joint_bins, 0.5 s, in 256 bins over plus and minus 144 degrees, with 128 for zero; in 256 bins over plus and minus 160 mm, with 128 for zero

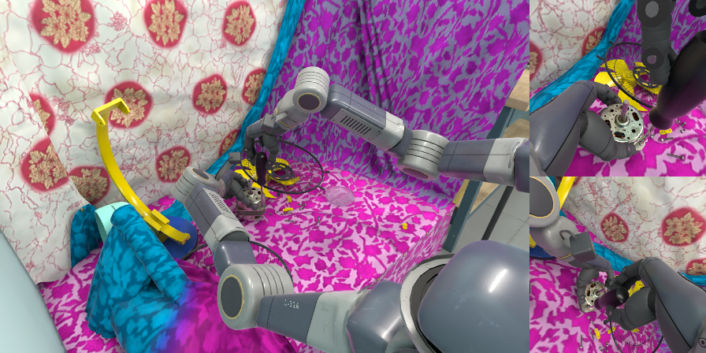R joints 7 69 -47 73 31 -88 32, 628 -25 189, 1 1 -100, 98 18 1, 21, tips 15 28 124, 24 65 125, 6 63 124, -10 41 57, -21 40 52. L joints 3 63 -33 28 77 -60 -14, 675 -16 60, -28 -59 -76, -90 43 0, 68, tips 15 -6 125, 23 -88 125, 6 -89 126, -11 -43 56, -22 -42 51. Torso joints 478. Camera 73 441 675, 61 -52 -59, -66 -75 -2

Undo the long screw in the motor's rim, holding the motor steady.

129 133 136 108 160 129 64 14 128 132 126 128 125 128 128 126 127 128 130 127 128 128 128 128 128 128 128 128 128 128 142 128 128 128 128 128 128 128 128 128 128 128 128 128 128 128 128
